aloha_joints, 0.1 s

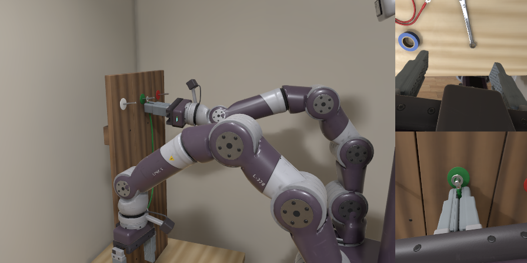R joints -23 -1 25 84 22 -26 145, 612 2 1335, 97 23 10, 20 -95 24, 5. L joints 8 20 17 88 0 55 -8, 476 245 981, 0 0 -100, 0 -100 0, 94. Torso joints 654. Camera 11 756 1488, 48 -84 -23, -87 -50 0
[0.134, 0.342, 0.304, 1.536, 0.000, 0.960, -0.135, 1.00, -0.395, -0.012, 0.428, 1.474, 0.386, -0.446, 2.530, 0.06, 0.654]

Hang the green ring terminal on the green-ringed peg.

[0.134, 0.342, 0.304, 1.536, 0.000, 0.960, -0.135, 1.00, -0.395, -0.012, 0.428, 1.474, 0.386, -0.446, 2.530, 0.00, 0.654]
